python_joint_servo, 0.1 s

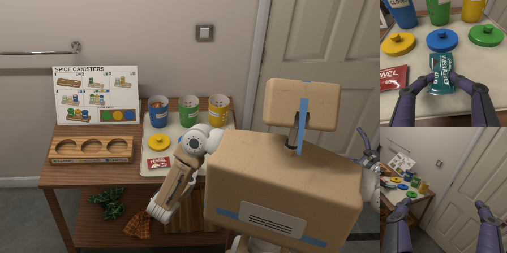R joints -19 48 8 141 -28 -3 120, 356 -180 374, 66 75 -7, 70 -57 43, 126, tips 0 -74 146, 0 74 147. L joints -30 16 -2 104 16 -27 111, 326 425 29, 74 27 -62, 33 -94 -2, 25, tips 0 19 146, 0 -23 147. Torso joints 599. Base. Camera -818 -2 1457, 67 25 -70, 36 -93 1
right.servo_j([-0.329, 0.835, 0.135, 2.466, -0.496, -0.047, 2.087])
right.gripper.move(0.126)
right.move_thumb(0.000, -0.074, 0.146)
right.move_index(0.000, 0.074, 0.147)
left.servo_j([-0.528, 0.285, -0.027, 1.814, 0.272, -0.464, 1.943])
left.gripper.move(0.025)
left.move_thumb(0.000, 0.019, 0.146)
left.move_index(0.000, -0.023, 0.147)
torso.move(0.599)
base.move(0.000, 0.000, 0.000)

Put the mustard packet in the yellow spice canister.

right.servo_j([-0.328, 0.836, 0.136, 2.467, -0.496, -0.048, 2.089])
left.servo_j([-0.538, 0.348, -0.047, 1.961, 0.305, -0.612, 1.843])
left.gripper.move(0.010)
left.move_thumb(0.000, 0.015, 0.145)
left.move_index(0.000, -0.018, 0.146)
